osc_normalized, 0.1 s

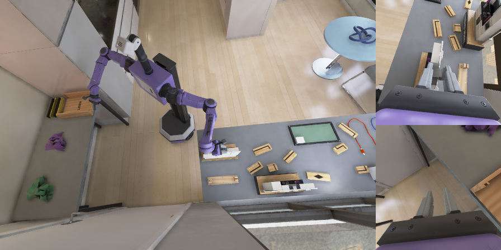R 545 -361 137, 62 22 -75, 33 -94 0, 28. L 134 782 258, -45 45 -77, 71 71 0, 29. Base. Camera 427 838 1347, -23 -32 -92, -65 75 -9

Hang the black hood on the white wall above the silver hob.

[0.000, 0.000, 0.000, 0.000, 0.000, 0.000, 0.40, -0.001, -0.001, -0.010, 0.000, 0.000, 0.000, 1.00, 0.000, 0.000, 0.000]
